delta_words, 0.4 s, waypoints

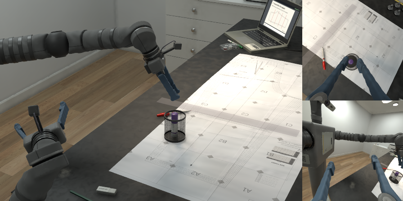R -315 629 1120, -27 9 96, 90 -34 28, 124. L 74 743 1497, 45 89 -3, -6 0 -100, 29. Camera 928, -1 46 89, 100 1 0

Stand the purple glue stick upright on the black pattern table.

R right 0 L right 2 down 36 away 2 tipaway 0
